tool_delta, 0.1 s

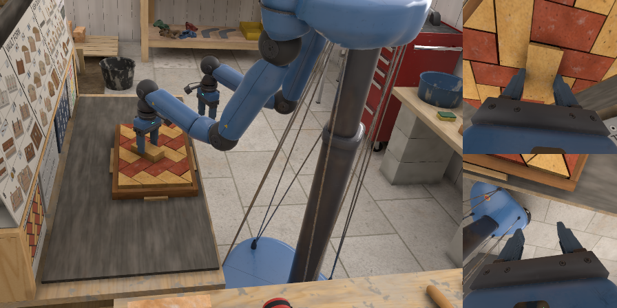R -18 865 1602, 1 100 0, -58 1 82, 66. L -221 878 1365, 0 100 0, -56 0 -83, 56. Base. Camera 971, 5 54 84, 100 -10 0

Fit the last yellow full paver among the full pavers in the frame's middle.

R500500500500500500500 L500500510500500500482 B500500500
